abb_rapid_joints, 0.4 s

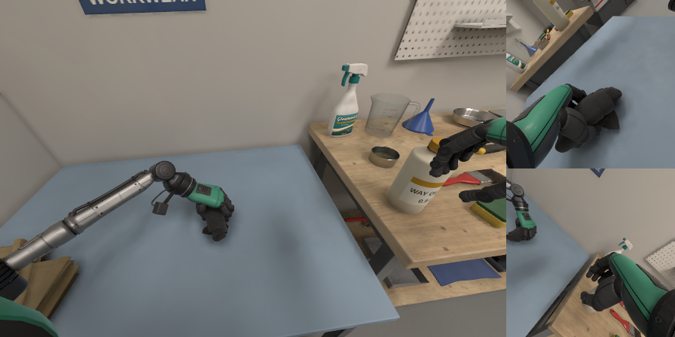R joints 67 96 -40 137 98 -51 12, 411 -213 1112, 21 15 -97, 79 55 26, 30, tips 15 24 124, 21 69 125, 4 69 125, -13 70 122, -28 72 109. L joints 28 55 -29 98 91 -66 -57, 461 232 816, 1 -6 -100, -29 96 -6, 32, tips 16 -24 124, 21 -70 125, 4 -72 125, -13 -67 122, -28 -69 109. Torso joints 252. Base. Head 14 33. Camera 137 21 1316, 75 20 -63, 24 -97 -3
T_ROB_R: MoveAbsJ [67.5,95.6,-40.1,136.6,98.0,-50.7,11.7], vmax, fine, tool0;
T_ROB_R: g_MoveTo 30.1;
T_ROB_R: Set_thumb [15.1,24.1,124.1];
T_ROB_R: Set_index [20.8,69.1,125.1];
T_ROB_R: Set_middle [4.1,69.2,125.0];
T_ROB_R: Set_ring [-12.6,69.7,122.0];
T_ROB_R: Set_little [-27.6,72.4,109.4];
T_ROB_L: MoveAbsJ [27.9,55.5,-29.5,98.4,90.7,-66.3,-56.5], vmax, fine, tool0;
T_ROB_L: g_MoveTo 32.0;
T_ROB_L: Set_thumb [15.5,-23.6,123.6];
T_ROB_L: Set_index [21.0,-69.8,124.9];
T_ROB_L: Set_middle [3.9,-71.5,124.6];
T_ROB_L: Set_ring [-12.5,-66.7,121.9];
T_ROB_L: Set_little [-27.8,-68.9,109.2];
Set_torso [252.3];
Set_base [0.0,0.0,0.0];
Set_head [14.0,32.9];

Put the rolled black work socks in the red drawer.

T_ROB_R: MoveAbsJ [67.5,95.5,-40.0,136.6,97.9,-50.8,11.7], vmax, fine, tool0;
T_ROB_R: Set_thumb [15.3,23.9,124.1];
T_ROB_R: Set_index [20.8,69.2,125.1];
T_ROB_R: Set_middle [4.2,69.6,124.8];
T_ROB_R: Set_little [-27.4,73.0,109.4];
T_ROB_L: MoveAbsJ [27.2,56.2,-28.9,98.3,91.5,-66.3,-57.3], vmax, fine, tool0;
T_ROB_L: g_MoveTo 32.8;
T_ROB_L: Set_thumb [15.6,-22.8,123.6];
T_ROB_L: Set_index [21.0,-68.6,124.7];
T_ROB_L: Set_middle [3.9,-72.0,124.7];
T_ROB_L: Set_ring [-12.5,-65.7,121.9];
T_ROB_L: Set_little [-27.8,-67.9,109.2];
